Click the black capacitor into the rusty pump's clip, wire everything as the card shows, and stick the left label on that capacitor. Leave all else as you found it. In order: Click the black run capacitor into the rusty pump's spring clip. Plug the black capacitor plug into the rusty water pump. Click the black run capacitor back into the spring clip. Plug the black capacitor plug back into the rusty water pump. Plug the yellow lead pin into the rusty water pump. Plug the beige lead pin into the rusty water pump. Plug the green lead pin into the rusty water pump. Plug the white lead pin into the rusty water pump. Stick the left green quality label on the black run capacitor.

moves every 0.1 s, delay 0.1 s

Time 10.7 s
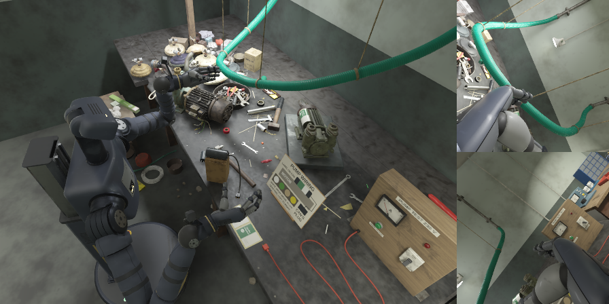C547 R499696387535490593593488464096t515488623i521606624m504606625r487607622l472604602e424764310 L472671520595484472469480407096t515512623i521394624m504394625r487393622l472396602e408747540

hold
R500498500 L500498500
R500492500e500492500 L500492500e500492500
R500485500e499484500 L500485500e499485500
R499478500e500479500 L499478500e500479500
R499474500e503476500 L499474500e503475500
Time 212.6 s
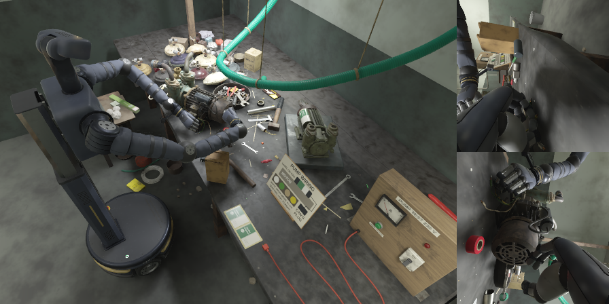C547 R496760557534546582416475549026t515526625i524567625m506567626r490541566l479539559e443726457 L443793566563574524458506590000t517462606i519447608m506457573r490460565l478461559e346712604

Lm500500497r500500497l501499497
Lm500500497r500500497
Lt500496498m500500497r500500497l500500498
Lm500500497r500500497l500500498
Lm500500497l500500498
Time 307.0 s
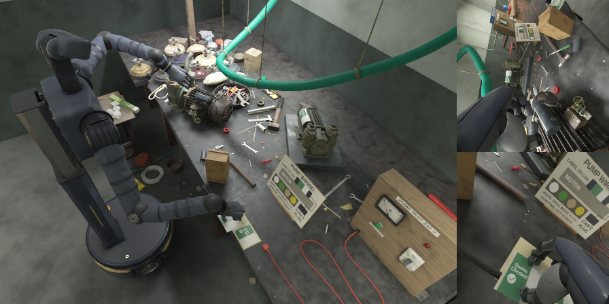C547 R491787414495600498589506546036t515521624i523572626m506572625r490541566l478539559e396755400 L432727578534587537426500568003t518466607i518439608m507456574r490460566l478461560e329679614

R488486495506501488500t500503500i500494500m500495500
R485493493507501485500t500502500m500498500
R484496491507501484500t501506499i500496499m500496499
R485497491508501484500t500501500i500499500m500499500
R485498492508501484500t501507499i500496499m500496499l501500499
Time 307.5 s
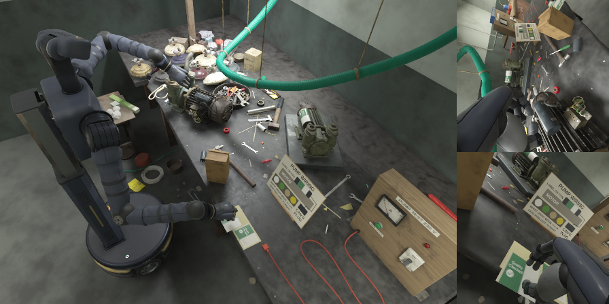C547 R484782411522597510587476543021t515529624i523566625m506565625r490541566l478539559e378760403 L432727578534587537426500568003t518466607i518439608m507456574r490460566l478461560e329679614

R485498492508501484500t500498501i500501501m500502501l501500500
R485498492508501484500i500501500e471507518
R485498492508502484500
R485499492507502484500m500501500
R487501493507501484500
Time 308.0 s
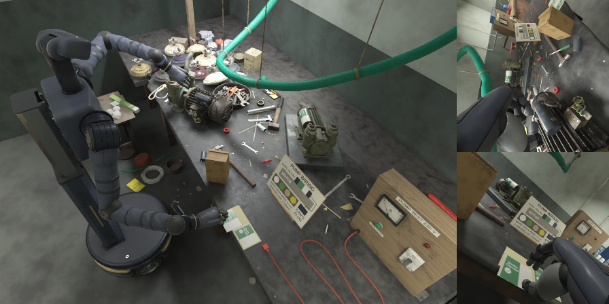C547 R477780407551583522576445534024t515528625i523566625m506567626r490541566l479539559e363763412 L432727578534587537426500568003t518466607i518439608m507456574r490460566l478461560e329679614

R490505495508500484500
R493508496508500484500
R494511497507500484500
R495513498507500484500
R495513498507500484500
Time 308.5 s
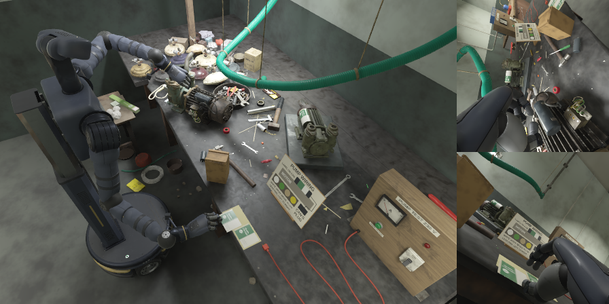C547 R474784405573560532555420524024t515528625i523566625m506567626r490541566l479539559e363766424 L432727578534587537426500568003t518466607i518439608m507456574r490460566l478461560e329679614

R496513498507500484500
R496513498507500484500
R499514499506500485500
R503516501506500487500
R506516503505499489500
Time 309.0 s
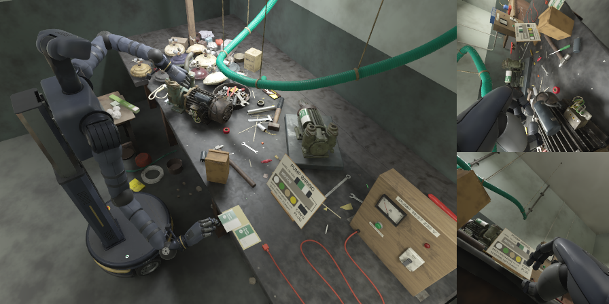C547 R473790405587532538529405513024t515528625i523566625m506567626r490541566l479539559e374768428 L432727578534587537426500568003t518466607i518439608m507456574r490460566l478461560e329679614

R506514503503499491500
R504509502502500495500
R502504501
hold
hold
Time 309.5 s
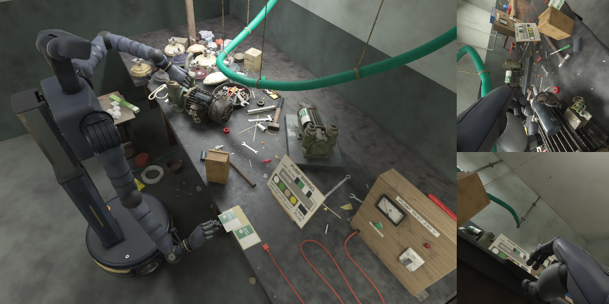C547 R475794406589522539520403509024t515528625i523566625m506567626r490541566l479539559e381767426 L432727578534587537426500568003t518466607i518439608m507456574r490460566l478461560e329679614

hold
R506499504500500500500
R512498507501500499500
R514498509
R513498508500500499500
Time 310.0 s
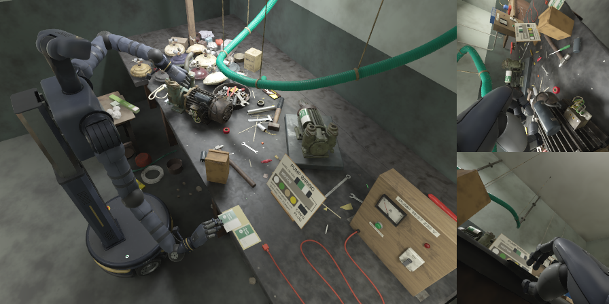C547 R479793408589521540520402508024t515528625i523566625m506567626r490541566l479539559e384767428 L432727578534587537426500568003t518466607i518439608m507456574r490460566l478461560e329679614

R508499504
hold
hold
hold
Rt500506500i500496500m500494500
hold
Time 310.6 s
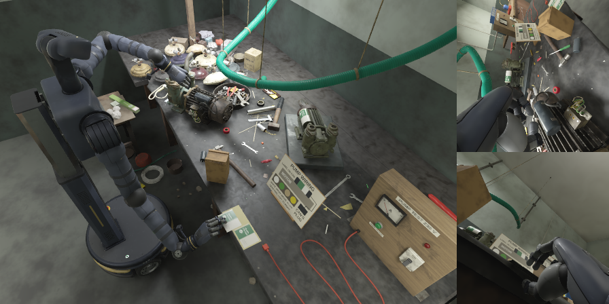C547 R481793409589521540519402509022t515528625i523566625m506566626r490541566l479539559e386767428 L432727578534587537426500568003t518466607i518439608m507456574r490460566l478461560e329679614

Rt500506500i500496500m500494500
Rt500505500i500496500m500494500
Rt500505500i500496500m500494500
Rt500505500i500495500m500494500
Rt500505499i500495500m500494499
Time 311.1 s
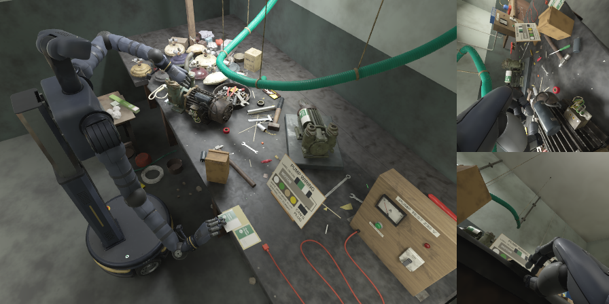C547 R481793409589521540519402509005t515537625i524559625m506556626r490541566l479539559e386767428 L432727578534587537426500568003t518466607i518439608m507456574r490460566l478461560e329679614

Rt500505500i500495500m500495500
Rt500505500i500495500
Rt500499500i500495500m500500499
Rt500504498i500499499m500497498
Rt500509496i499498498m500495497r500500498l500501499
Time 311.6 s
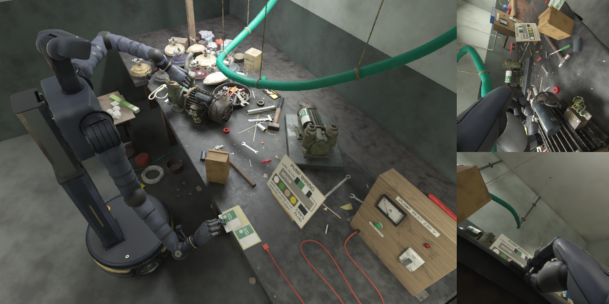C547 R481793409589521540519402509000t515539625i524553626m506553625r490541566l479539559e386767428 L432727578534587537426500568003t518466607i518439608m507456574r490460566l478461560e329679614

Rt501514495i499497498m499493497r500500497l500500497
Rt501512496l501500497
Rr500500497l501500497
Rr500500497
Rl500500498
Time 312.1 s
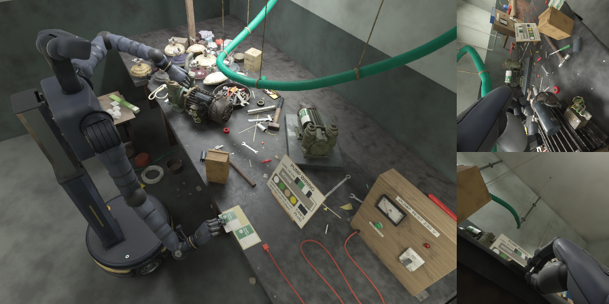C547 R481793409589521540519402509000t515541624i524553625m506552625r490540561l479539555e386767428 L432727578534587537426500568003t518466607i518439608m507456574r490460566l478461560e329679614

R499496500r500500497l500500498
R498489499
R498480499r500501497l500501498
R500469501
R501460504
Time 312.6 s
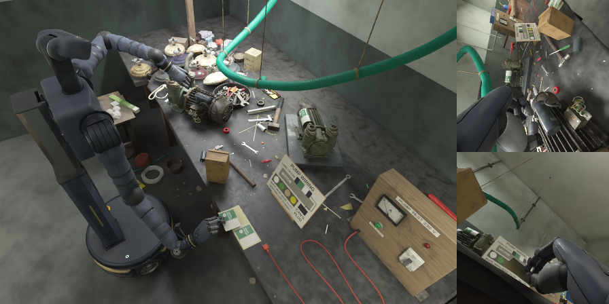C547 R481784409589521540519402509000t515541624i524553625m506552625r490541558l479540552e381768431 L432727578534587537426500568003t518466607i518439608m507456574r490460566l478461560e329679614

R501454508500498500500i499496498r500501498l500501499e484502509
R501451512500496500500e485501505
R501451516501495499500e489501504
R501452518501495499500
R501453519500495499500r499501500l500501499
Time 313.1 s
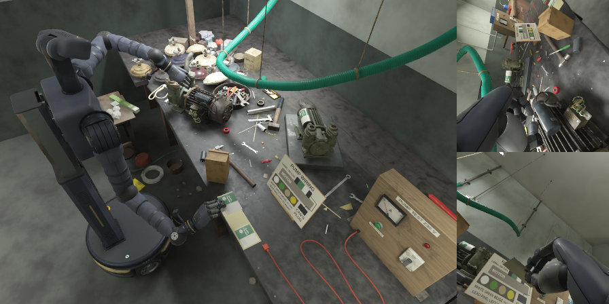C547 R482758416586521546519402510000t515542624i524554625m506552625r490542556l478541551e374768434 L432727578534587537426500568003t518466607i518439608m507456574r490460566l478461560e329679614

R501456518500494500500
R501461516500495500500
R500468513500496499500
R500475510501497499500
R501483506
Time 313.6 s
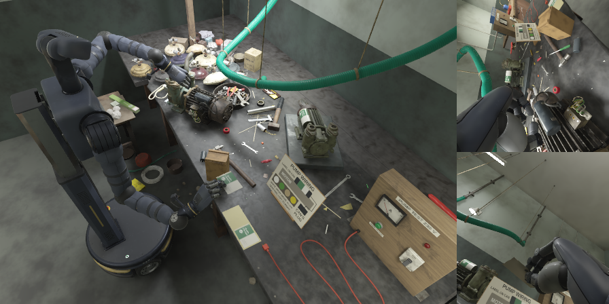C547 R482739425582521553518402511000t515542624i524554625m506552625r489543556l478542551e374768432 L432727578534587537426500568003t518466607i518439608m507456574r490460566l478461560e329679614

R500493502500499500500
R500499500
hold
hold
R500500501
R502499503
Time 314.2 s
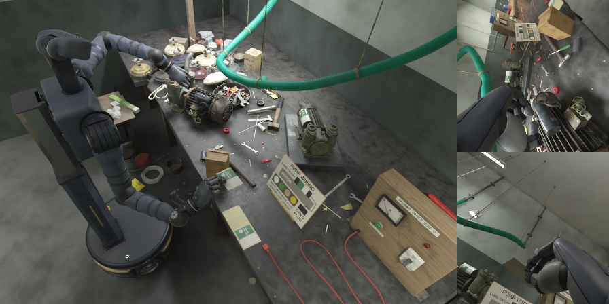C547 R482737426582521554518402511000t515542624i524554625m506552625r489543556l478542551e374768432 L432727578534587537426500568003t518466607i518439608m507456574r490460566l478461560e329679614

R505497507e502499497
R509494511500499499500e504499495
R512492516500498499500e508499496
R515490521500497500500e511499497
R517488526500497500500e512499496
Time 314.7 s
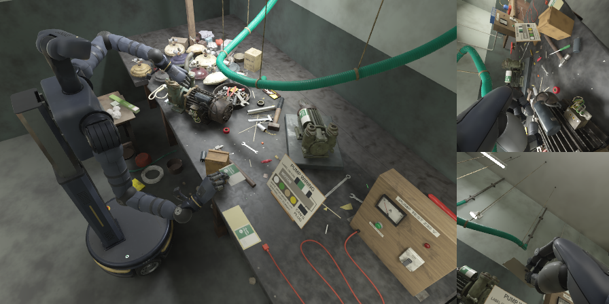C547 R486734432581520556517402512000t515542624i524554625m506552625r489543556l478542551e377768430 L432727578534587537426500568003t518466607i518439608m507456574r490460566l478461560e329679614

R518485531500497500500e514499495
R519482536500496500500e516498494
R519481541500496500500e518497494
R518480545501496500500e520496494
R516478549501495499500e522495493
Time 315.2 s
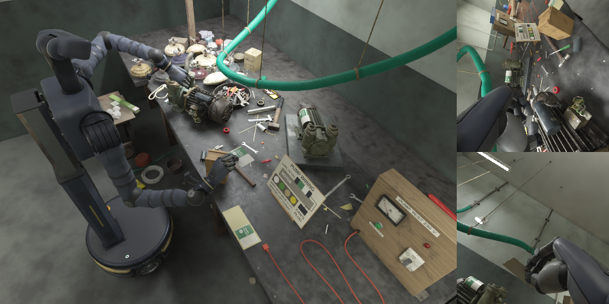C547 R497725452576521561516402513000t515542624i524554625m506552625r489543556l478542551e387766427 L432727578534587537426500568003t518466607i518439608m507456574r490460566l478461560e329679614

R513478552500495499500e524494492
R510478554500495500500e525493493
R506478555500495500500e526491492
R502479556500495500500e527489491
R498481555501496500500e528488490
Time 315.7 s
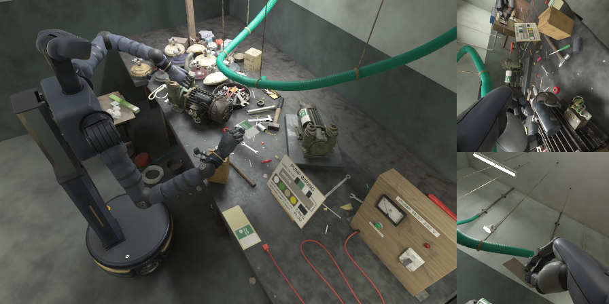C547 R502713481570520569514402514000t515542624i524554625m506552625r489543556l478542551e401762423 L432727578534587537426500568003t518466607i518439608m507456574r490460566l478461560e329679614

R494484552501496499500t500511496e528486489
R492487548500496499500e529483488
R490490543500497500500e529480487
R488492539501497500500e529478487
R486493539501497500500e527479494
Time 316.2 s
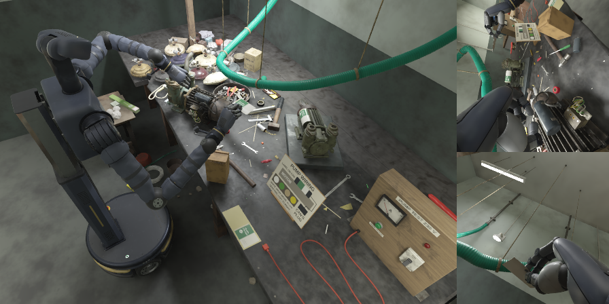C547 R498705508565519573513402514000t515542624i524554625m506552625r489543556l478542551e417752416 L432727578534587537426500568003t518466607i518439608m507456574r490460566l478461560e329679614

R482496544500497500500e524484506
R471501556500497499500e516496524
R460509562500497499500
R458515553500497500500e504504527
R464518535e506498512
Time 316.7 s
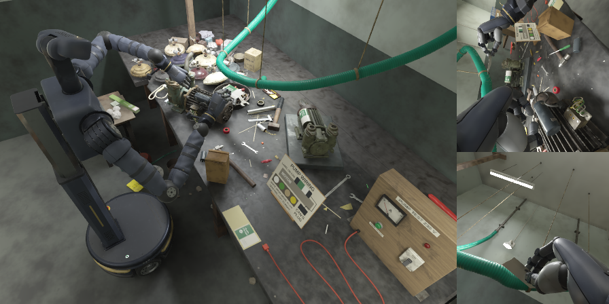C547 R483707537561518577511402514000t515542624i524554625m506552625r489543556l478542551e425749427 L432727578534587537426500568003t518466607i518439608m507456574r490460566l478461560e329679614

R472519521e509493503
R477519513501500499500e510491499
R480519508e509491497
R483519505e508491496
R485517503e508492497
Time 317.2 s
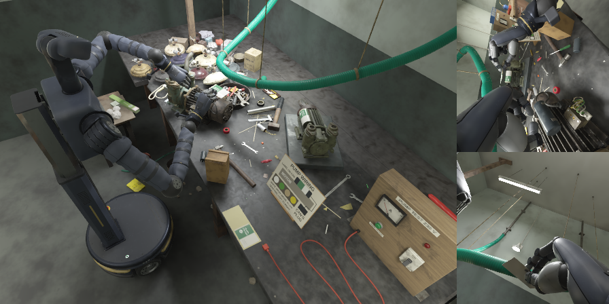C547 R469717546561517577510401513000t515542624i524554625m506552625r489543556l478542551e429745427 L432727578534587537426500568003t518466607i518439608m507456574r490460566l478461560e329679614

R487516501e507493497
R490514498e506493497
R492512498500501500500e505494498
R493510498e504496499
R495508498e503497498
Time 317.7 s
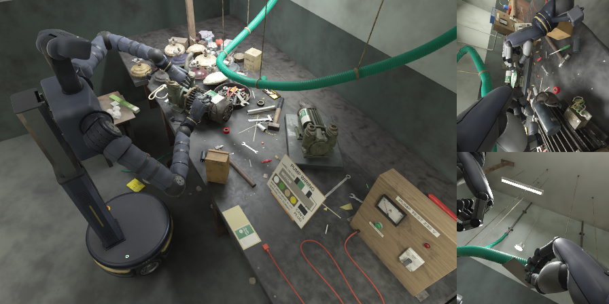C547 R463725546562516577510401513000t515542624i524554625m506552625r489543556l478542551e432742426 L432727578534587537426500568003t518466607i518439608m507456574r490460566l478461560e329679614

R497505499e502498499
R499502499
hold
hold
hold
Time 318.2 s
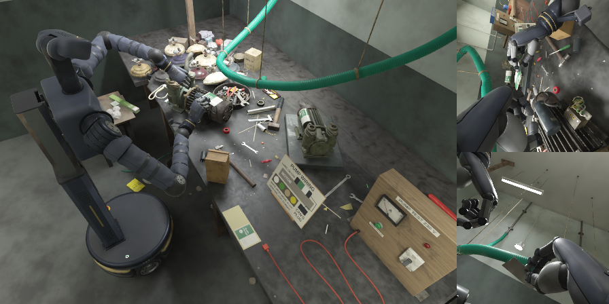C547 R462727546562517577510401513000t515542624i524554625m506552625r489543556l478542551e433741425 L432727578534587537426500568003t518466607i518439608m507456574r490460566l478461560e329679614

Lt502499501i500498501m499500501
Lt521489502i498486509m499500513r500500502l501501501
Lt539473496i498451509m497478542r498493531l500500514
Lt543457483i504430494m497427547r494454554l494483537
Lt526449471i509437480m499397516r489410537l482441539
Lt501454470i509466480r493405500l480420511
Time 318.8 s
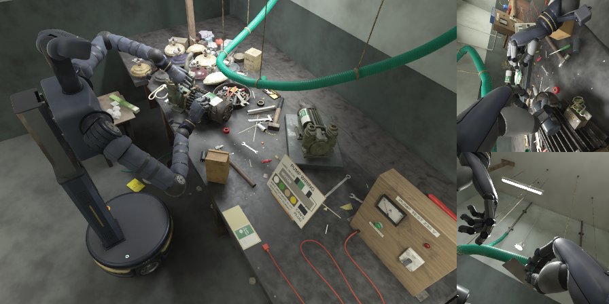C547 R462727546562517577511401513000t515542624i524554625m506552625r489543556l478542551e433741425 L432727578534587537426500568031t567426594i520369608m503390626r482417621l473443599e329679614

Lt488470480i506488489r499444482l487439491
Lt490488492i502501501m500490491r502482488l496478489
Lt496504504i495521518m499513509r501500500l498495496
Lt495521512i491554529m499564516r503540517l501516509
Lt486535513i492579523m501597487r506585502l510553509
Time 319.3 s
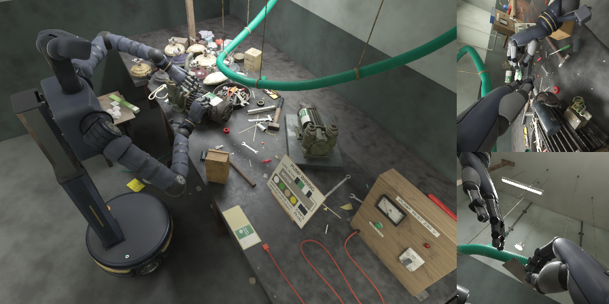C547 R462727546562517577511401513000t515542624i524554625m506552625r489543556l478542551e433741425 L432727578534587537426500568012t555404582i520380617m503374621r482371610l458386593e329679614

Lt473544503i497568509m503582460r507589466l518575482
Lt473538494i501541498m502539456r505554449l515557462
Li500513498m501509478r502516462l511523461
Lt490510497m500502493
Lt496503498i500502500m500501494r501501495
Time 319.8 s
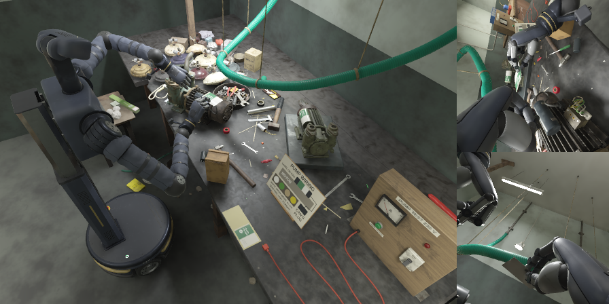C547 R461727546562517577511401513000t515542624i524554625m506552625r489543556l478542551e433741425 L432727578534587537426500568000t524453582i517447626m506456579r490459568l478461562e329679614

R498503507500499499500 L503500503499500501500t497502499i500504499m500500495l500500498
R493509520499497496500 L510500508496499504500r500500499
R489514531498495494500 L516501512493498506500i500503499
R487517537498494494500 L518501514493498506500
R487516535499495495500e499502532 L518501513493498505500
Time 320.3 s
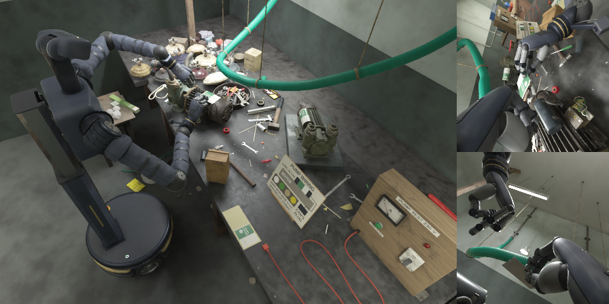C547 R457733558558514580502401515000t515542624i524554625m506552625r489543556l478542551e432744435 L437727582526592530425500566000t521455581i517452625m506456574r490460566l478461560e334679613

R487513529499496497500e499501528 L518503510493498505500
R487511523499498498500 L518506507494498505500
R488510520 L517509504495498505500
R488510519 L516511502495499504500
R489509518 L515512500496499503500
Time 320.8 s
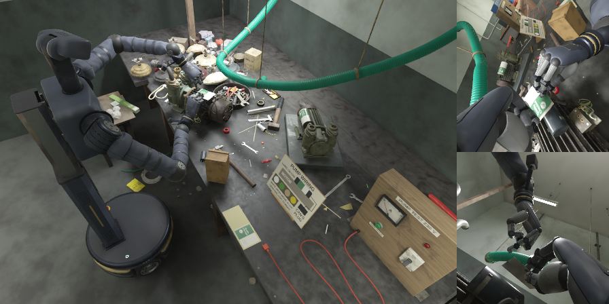C547 R450739572556512582498401516000t515542624i524554625m506552625r489543556l478542551e429746449 L447732585516597520423500564000t521455581i517452625m506456574r490460566l478461560e344683609

R491507514 L512509499497499502500
R495503506 L506505499
hold
hold
L499499500
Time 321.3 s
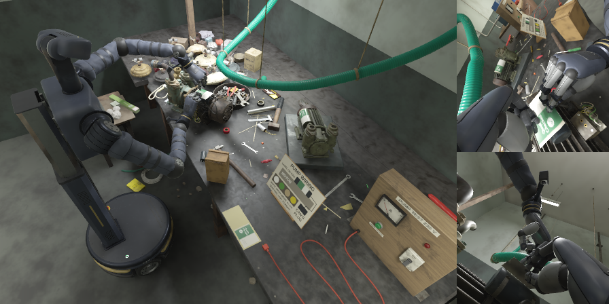C547 R448741575556512582498401516000t515542624i524554625m506552625r489543556l478542551e427747452 L450734585514597517422500563000t521455581i517452625m506456574r490460566l478461560e348684608

hold
L500500500
R500502500 L502504499
R500505500 L503508498
R500507501 L503510498
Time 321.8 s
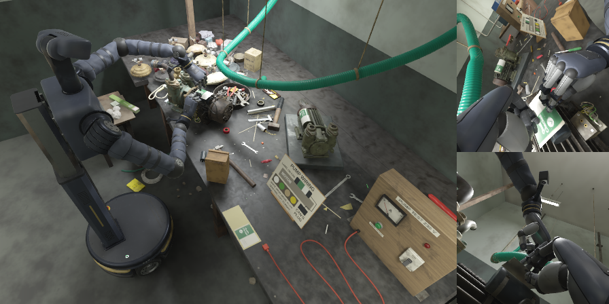C547 R448742575556513582498401516000t515542624i524554625m506552625r489543556l478542551e427747453 L450736585515597517422500563000t521455581i517452625m506456574r490460566l478461560e349685607

R500506501 L503510499501499500500
R500504500 L502510499
R500501500 L501509498500500500500
hold
hold
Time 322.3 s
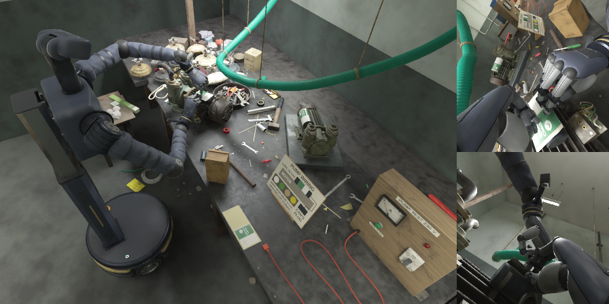C547 R448744575556513582498401516000t515542624i524554625m506552625r489543556l478542551e427747453 L451741584514597518422500563000t521455581i517452625m506456574r490460566l478461560e350687607

L500500500
hold
hold
L500502500
L500504500
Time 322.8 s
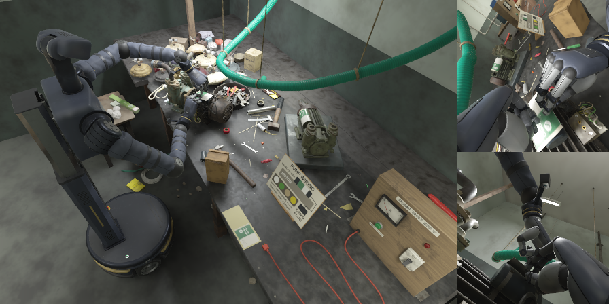C547 R448744575556513582498401516000t515542624i524554625m506552625r489543556l478542551e427747453 L451741584514597518422500563000t521455581i517452624m506456574r490460566l478461560e350688607

L500505500i500501500
L500506500i500501500
L499507500i500499500
hold
hold
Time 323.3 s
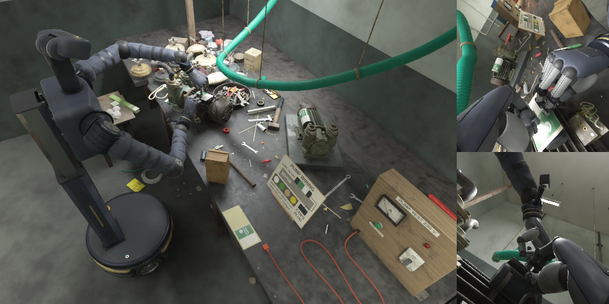C547 R448744575556512582498401516000t515542624i524554625m506552625r489543556l478542551e427747453 L452741584515597518422501563000t521455581i517454624m506456574r490460566l478461560e350688607

Li500499500
Li500498501
Li500499501
hold
Li500499500
Li499497501
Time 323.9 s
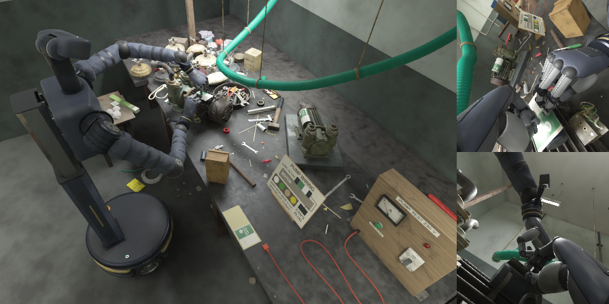C547 R448744575556512582498401516000t515542624i524554625m506552625r489543556l478542551e427747453 L452741584515597518422501563000t521455581i518454624m506456574r490460566l478461560e350688607

hold
Li500499500
Li499497501
Rt500509497i499496499m500495498
Rt500503499i500499500m500498499 Li499496501
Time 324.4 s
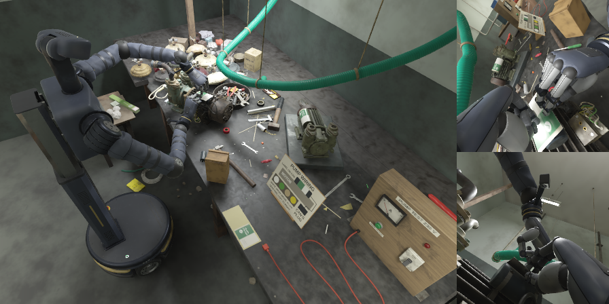C547 R448744575556512582498401516000t515542624i524554625m506552625r489543556l478542551e427747453 L452741584515597518422501563000t521455581i517454624m506456574r490460566l478461560e350688607

Rt500499500i500501500m500501500 Li499496501
Rt500498500i500502500m500502500
Rt500497500i500503500m500503500 Li499495501
Rt500496500i500504500m500504500 L499507500
Rt500494500i500505500m500507500r500499504l500499501
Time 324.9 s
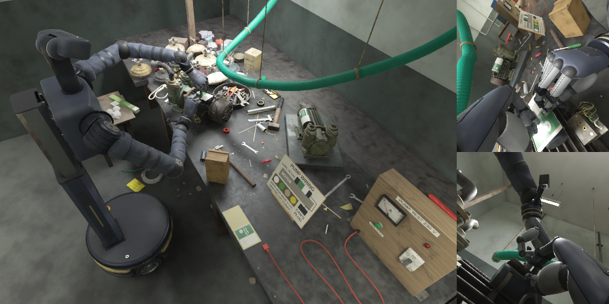C547 R448743575556512582498401516003t515538624i524557625m506555626r489543556l478542551e427747453 L452741584515597518422501563000t521456580i517454624m506456574r490460566l478461560e350688607

Rt500495500m500506500l501498505
Rr501497504l501498504 Li499494502
Rt500498500r500499505l501499506
Rr500499505
Rr500500504l500499504 Li499494502
